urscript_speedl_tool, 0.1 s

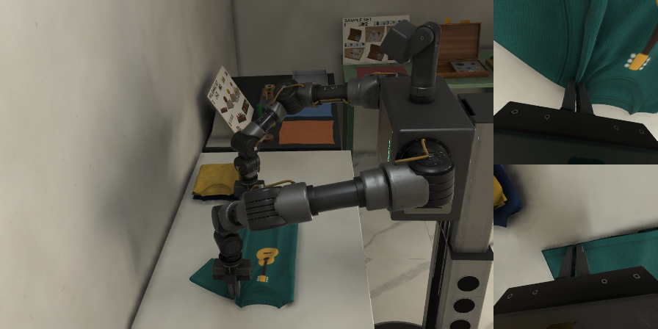R -73 1097 1547, 0 100 1, 99 0 -12, 5. L -127 1097 1114, 0 100 0, 99 0 -12, 5. Base. Camera 1112, -4 50 86, 100 8 0

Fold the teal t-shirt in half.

speedl(in_tool([-0.001, -0.008, 0.000, 0.00, 0.00, 0.00]), a=5) # right
rq_move(245) # right
speedl(in_tool([-0.002, -0.012, -0.005, 0.00, 0.00, 0.00]), a=5) # left
rq_move(246) # left
set_base([0.000, 0.000, 0.00])
